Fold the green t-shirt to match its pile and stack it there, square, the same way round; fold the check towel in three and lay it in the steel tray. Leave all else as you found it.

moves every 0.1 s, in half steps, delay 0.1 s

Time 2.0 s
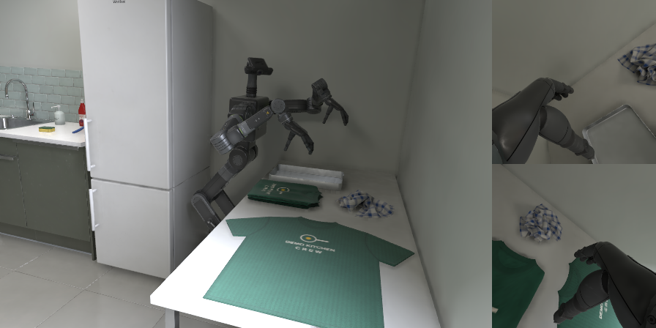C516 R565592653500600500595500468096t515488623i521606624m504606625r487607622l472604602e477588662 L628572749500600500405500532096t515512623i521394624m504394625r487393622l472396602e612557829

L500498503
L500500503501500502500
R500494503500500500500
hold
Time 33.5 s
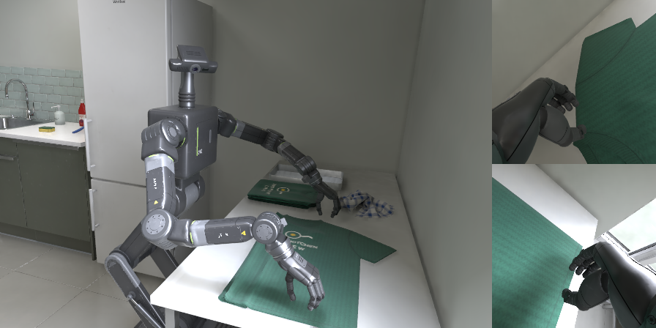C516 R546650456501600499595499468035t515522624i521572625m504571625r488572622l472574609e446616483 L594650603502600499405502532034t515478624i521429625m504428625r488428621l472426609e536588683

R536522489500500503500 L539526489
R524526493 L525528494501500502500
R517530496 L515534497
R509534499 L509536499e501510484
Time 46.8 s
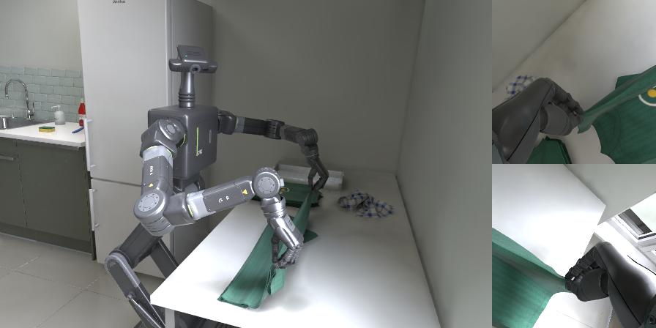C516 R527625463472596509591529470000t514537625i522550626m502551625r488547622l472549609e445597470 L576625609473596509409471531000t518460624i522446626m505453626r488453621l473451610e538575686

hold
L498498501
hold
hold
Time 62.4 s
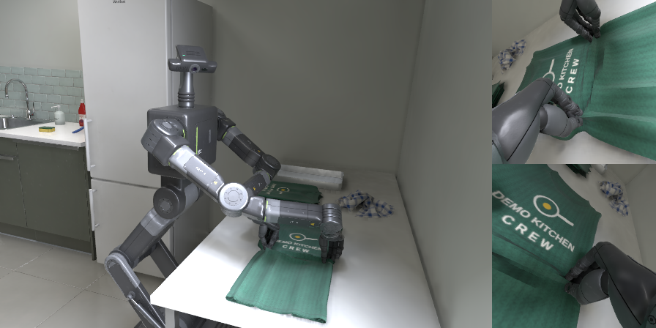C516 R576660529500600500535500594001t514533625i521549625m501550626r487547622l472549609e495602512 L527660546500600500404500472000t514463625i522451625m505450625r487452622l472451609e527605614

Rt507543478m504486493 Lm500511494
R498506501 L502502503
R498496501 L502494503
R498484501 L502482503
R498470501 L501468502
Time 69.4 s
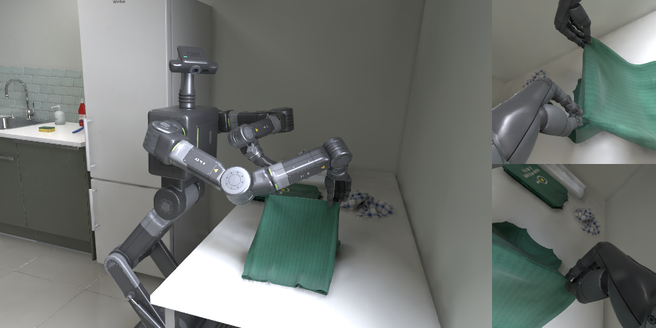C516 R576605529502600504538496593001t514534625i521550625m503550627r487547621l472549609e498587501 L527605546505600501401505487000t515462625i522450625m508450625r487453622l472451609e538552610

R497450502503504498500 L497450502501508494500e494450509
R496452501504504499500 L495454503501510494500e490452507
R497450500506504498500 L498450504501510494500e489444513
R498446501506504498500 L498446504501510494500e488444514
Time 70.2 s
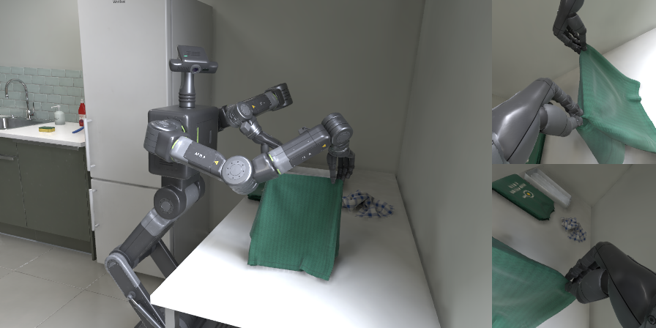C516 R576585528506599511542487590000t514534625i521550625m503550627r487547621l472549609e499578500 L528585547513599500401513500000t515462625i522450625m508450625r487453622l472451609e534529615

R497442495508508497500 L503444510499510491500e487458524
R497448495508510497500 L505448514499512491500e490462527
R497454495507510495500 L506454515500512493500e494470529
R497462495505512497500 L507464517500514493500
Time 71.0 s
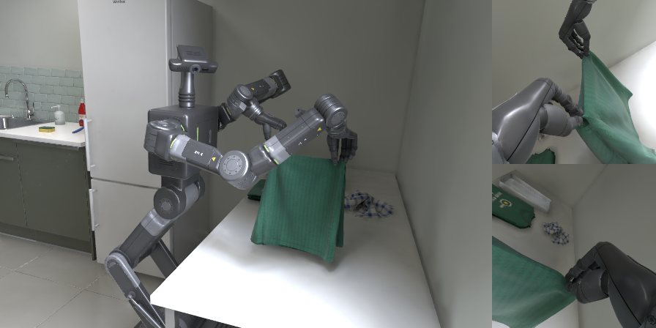C516 R575569525512598518555478581000t514535624i521550625m503550627r487547621l472549609e498573496 L531569552522597496404522519000t515462625i522450625m508449625r487453622l472451609e532518627

R497480485503526498500 L540482543498528497500
R497484485503528498500 L549484544498528497500
R496484488502528499500 L552484542498528497500
R497488490500528497500 L553488540499528498500
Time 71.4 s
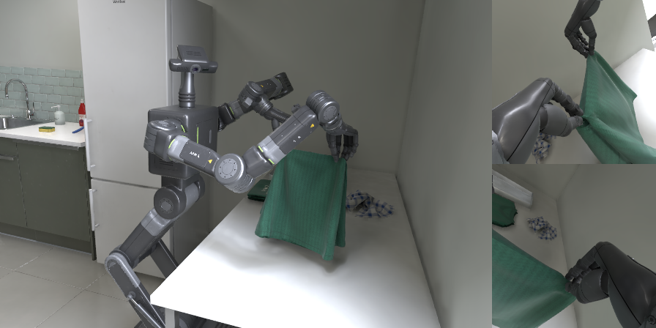C516 R575566522517597518566476571000t514535624i521550625m503550627r487547621l472549609e495575493 L539566558523597491409525534000t514462625i522451625m508449625r487453622l472451609e537520644

R496488491500528497500 L554490538499528498500e510532589
R497492495502528499500 L556492534499528498500e505534580
R495494496500526500500 L553494529499526498500e501530570
R496498501500526500500 L550496526500524500500e501534560
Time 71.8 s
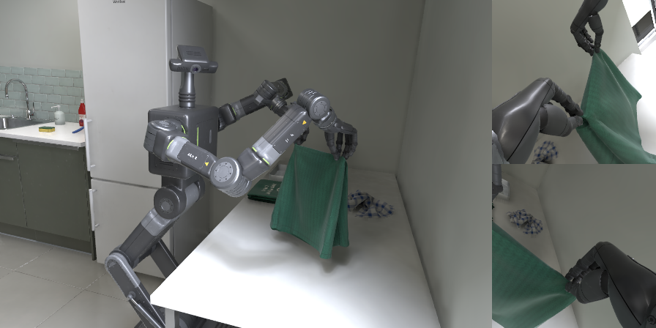C516 R575564519521597515580474555000t513535624i521550625m503551627r487547621l472549609e492577490 L551564565522597486419526552000t514462625i522451625m508449625r487453622l472451609e539526661

R497498500500524500500 L550498521500522500500e500530552
R498498501500524500500 L548498520499522498500e500532542
R500496503500524500500 L550498518499520498500
R499498506500524500500 L547498518500520500500
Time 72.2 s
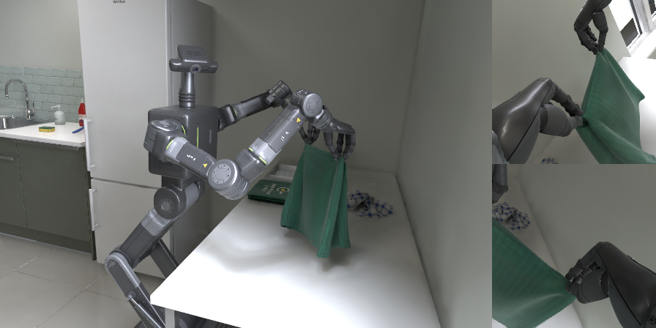C516 R575564519523597511587474542000t513535624i521549625m503551627r487547621l472549609e491578489 L560564569520597483427526563000t514462625i522451625m508449625r487453622l472451609e539532672

R499496506500522500500 L548496515500520500500
R499496506500522500500 L547496513500520500500
R500498507500522500500 L545498512500518500500
R501498509499520498500 L545498512500518500500
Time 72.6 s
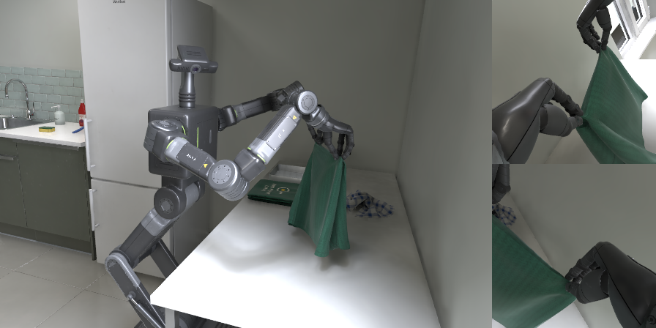C516 R576564520525597507593474526000t513535624i521549625m503551628r487547621l472549609e491579489 L571564572517597480437526573000t514462625i522451625m508449625r487453622l472451609e539538677

R503498508499520498500 L544498510499516498500
R503496508500520500500 L542496507499516498500
R503496508500520500500 L539498506500516500500
R503496510498518501500 L538498505500514500500
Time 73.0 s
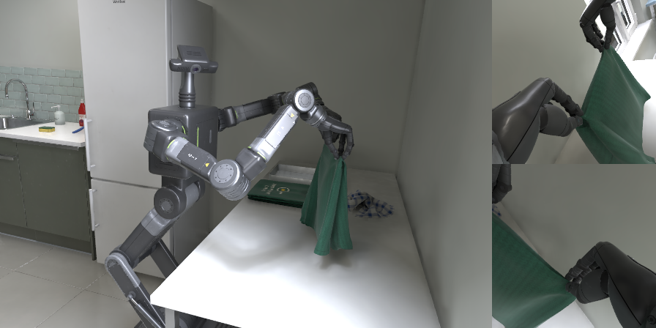C516 R577564521526597504596474513000t513535624i521549625m503551628r487547621l472549609e492579490 L580564573515596478446526580000t514462625i522451625m508449625r487453622l472451609e540542678

R504496509500516500500 L536498506500514500500
R504496509500516500500 L535496504499512498500e506506488
R503498508500514500500 L532498504499512498500
R504498509500514500500 L530498503499510498500
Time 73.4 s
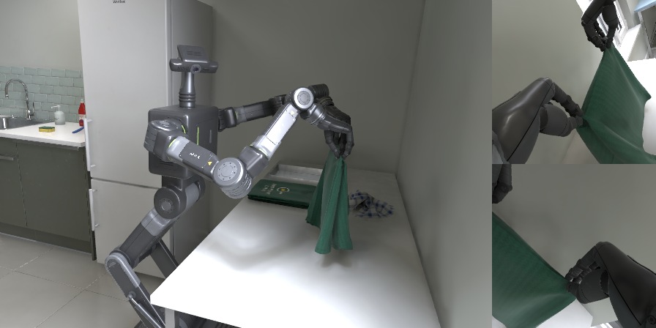C516 R578564523526597501597474502000t513535624i521549625m503551628r487547621l472549609e494578492 L588564574512596477453526584000t514462625i522451625m508449625r487453622l472451609e542544676

R503498508500514500500 L527498503500510500500
R503498508500512500500 L524496503500508500500
R502498506500510500500 L520496500500508500500
R501498504 L511496502
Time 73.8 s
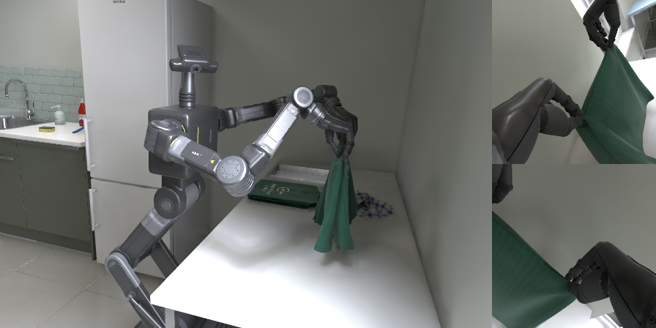C516 R579564525525597499597474494000t513535624i521549625m503551628r487547621l472549609e495577494 L594564575511596476459526587000t514462625i522451625m508449625r487453622l472451609e543546673

hold
R497496500
hold
L497498500
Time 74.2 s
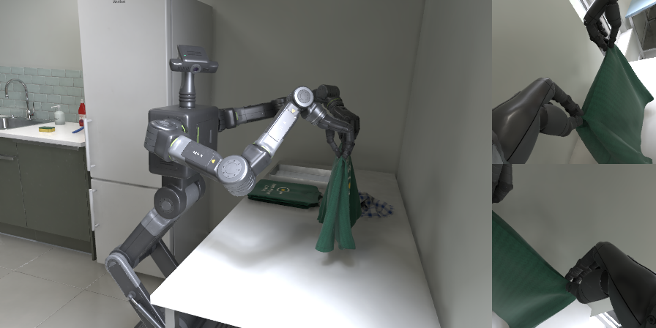C516 R580564525525597498596475492000t513535624i521549625m503551628r487547621l472549609e496577495 L595564575510596476460527588000t514462625i522451625m508449625r487453622l472451609e543547672

hold
hold
R499498498 L496498498502500499500
hold
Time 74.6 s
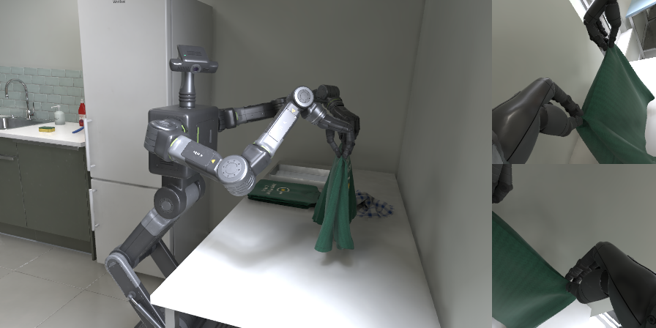C516 R580564525525597498596475492000t513535624i521549625m503551628r487547621l472549609e496577495 L595564575510596476460527588000t514462625i522451625m508449625r487453622l472451609e543547672

R496498498
L497496500
hold
hold
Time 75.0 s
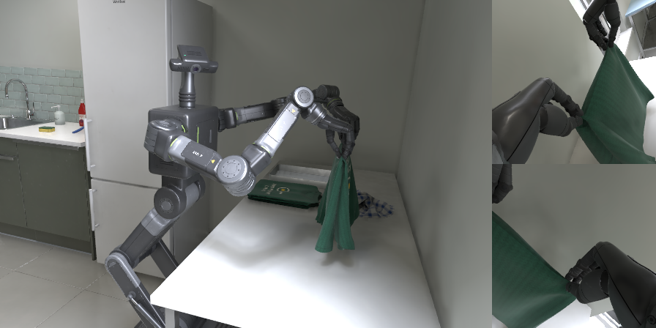C516 R580564525525597498596474492000t513535624i521549625m503551628r487547621l472549609e496577495 L595564574511597476460526588000t514462625i522451625m508449625r487453622l472451609e543546672

hold
hold
hold
hold
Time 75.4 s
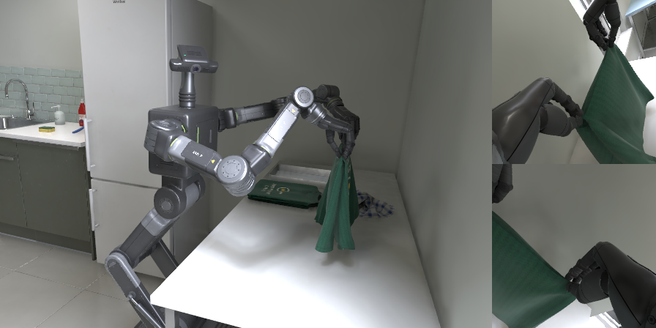C516 R580565525525597498596475492000t513535624i521549625m503551628r487547621l472549609e496577495 L595564574511597476460526588000t514462625i522451625m508449625r487453622l472451609e543546672

hold
hold
hold
hold
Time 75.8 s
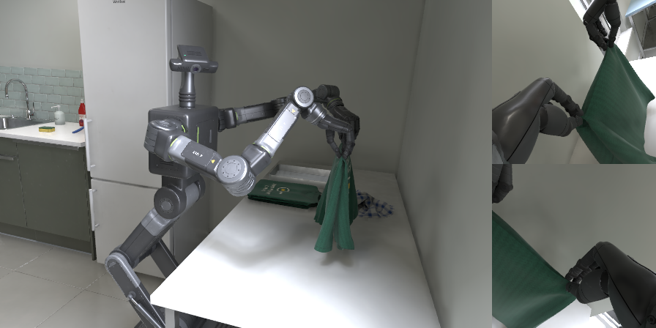C516 R580565525525597498596475492000t513535624i521549625m503551628r487547621l472549609e496577495 L595564574511597476460526588000t514462625i522451625m508449625r487453622l472451609e543546672

hold
hold
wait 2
R497488500e503494505 L497488500e506514491
R496472501e505484514 L497472500e510528483
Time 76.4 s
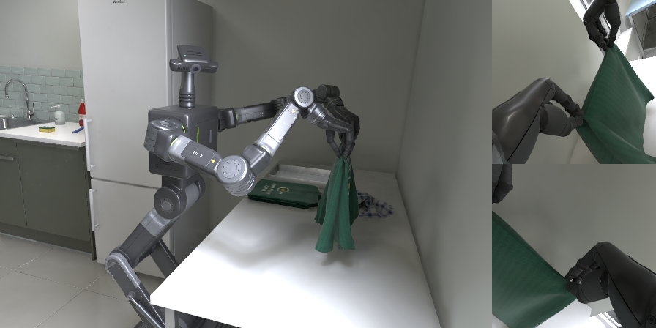C516 R580565525525597498596475492000t513535624i521549625m503551628r487547621l472549609e496577495 L595564574511597476460526588000t514462625i522451625m508449625r487453622l472451609e543546672

R496452501e506470518 L497456500e513528473
R497444500e508460521 L498444501e510516469
R497448500e507462520 L498448501e507508468
R497454500e506464518 L497452500e505502469
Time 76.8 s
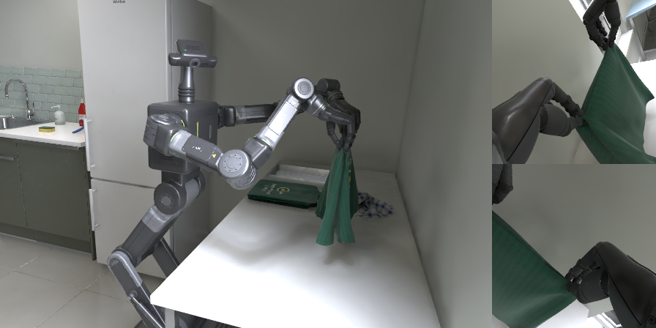C516 R579557525526597498596474492000t513535624i521549625m503551628r487547621l472549609e497572498 L595557574511596476460526588000t514462625i522451625m508449625r487453622l472451609e545550668

R497460500e503468515 L497460500e503500470
R499476498e502482513 L497474500e503508473
Re501496512 Le502514479
hold
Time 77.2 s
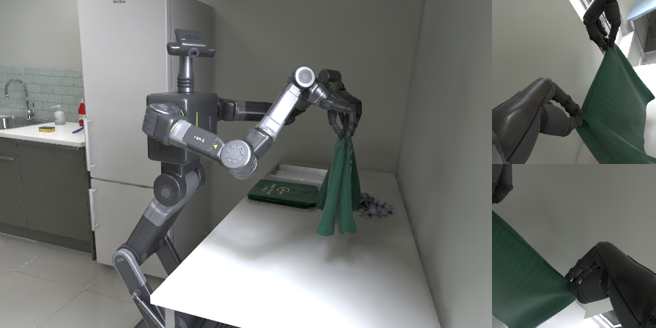C516 R580549525525597498596474492000t513535624i521549625m503551628r487547621l472549609e498566501 L595549574511596476460526588000t514462625i522451625m508449625r487453622l472451609e546551662

hold
hold
hold
hold
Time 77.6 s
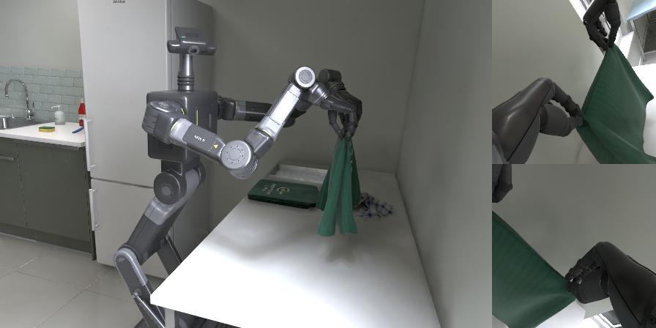C516 R580550525525597498596475492000t513535624i521549625m503551628r487547621l472549609e498567501 L595549574511597476460526588000t514462625i522451625m508449625r487453622l472451609e546553661

hold
hold
L497498500
hold
